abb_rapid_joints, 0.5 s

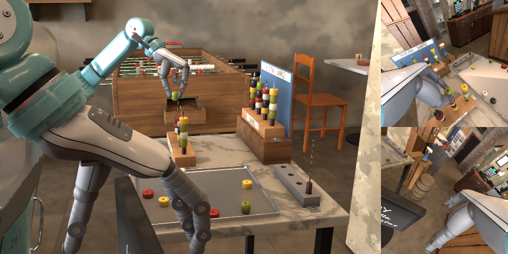R joints 162 79 -89 116 100 -104 39, 430 -369 231, 0 0 -100, 100 0 0, 96, tips 15 -12 123, 21 106 124, 4 106 125. L joints 113 79 -53 97 104 -89 26, 514 391 197, -3 -38 -93, -100 8 0, 6, tips 15 -30 124, 16 -57 126, 6 -45 62. Torso joints 119. Base. Camera 457 -692 447, 9 95 -31, 100 -9 -1
T_ROB_R: MoveAbsJ [162.1,78.9,-89.2,116.4,100.4,-103.5,38.7], vmax, fine, tool0;
T_ROB_R: g_MoveTo 96.0;
T_ROB_R: Set_thumb [15.0,-12.0,123.1];
T_ROB_R: Set_index [21.2,105.6,124.3];
T_ROB_R: Set_middle [4.0,106.3,125.3];
T_ROB_L: MoveAbsJ [113.4,79.5,-53.3,96.9,104.5,-88.9,25.8], vmax, fine, tool0;
T_ROB_L: g_MoveTo 6.0;
T_ROB_L: Set_thumb [14.7,-29.9,124.0];
T_ROB_L: Set_index [15.8,-56.8,125.9];
T_ROB_L: Set_middle [6.4,-45.0,62.4];
Set_torso [118.6];
Set_base [0.0,0.0,0.0];

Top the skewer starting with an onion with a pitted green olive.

T_ROB_R: MoveAbsJ [162.1,78.9,-89.2,116.3,100.5,-103.6,38.7], vmax, fine, tool0;
T_ROB_L: MoveAbsJ [114.8,79.1,-54.4,82.0,101.7,-92.0,14.2], vmax, fine, tool0;
T_ROB_L: g_MoveTo 0.0;
T_ROB_L: Set_thumb [16.0,-42.8,120.5];
T_ROB_L: Set_index [17.9,-43.9,121.4];
T_ROB_L: Set_middle [6.4,-45.0,62.2];
